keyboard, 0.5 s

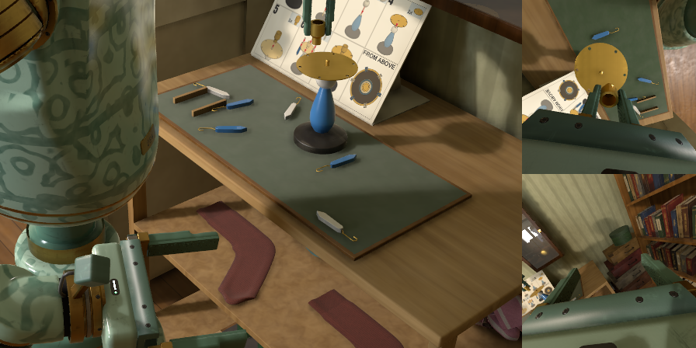R -18 572 635, 95 7 29, 27 25 -93, 110. L 138 673 1504, 2 100 -4, -100 2 -8, 29. Base. Camera 1656, 2 56 83, 100 -4 0

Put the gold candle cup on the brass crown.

L> d20 f15 s13 i2 e2 j1 x29
